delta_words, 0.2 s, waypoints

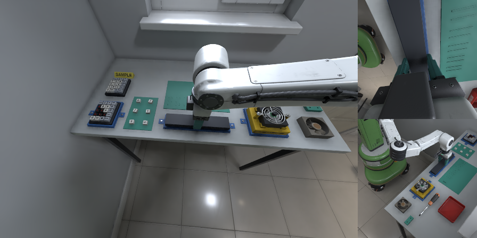R 70 391 236, 0 100 0, 7 0 100, 49. Base. Camera 422, 0 85 52, 100 0 0

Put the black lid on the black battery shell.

R down 2 near 1 open 15 B500500500
